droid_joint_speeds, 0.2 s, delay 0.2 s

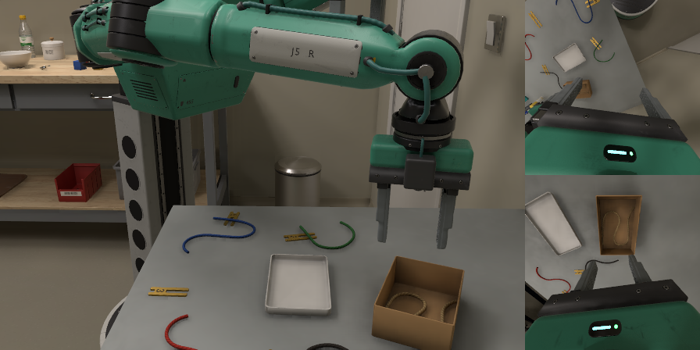R joints 98 25 -109 47 106 -84 85, 798 -289 150, 1 1 -100, 90 44 1, 60. L joints 115 5 -91 75 -66 97 -109, 574 -74 356, 0 0 -100, 0 100 0, 110. Torso joints 604. Camera 1025 -825 444, -62 70 -36, 75 66 -1

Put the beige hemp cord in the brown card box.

done
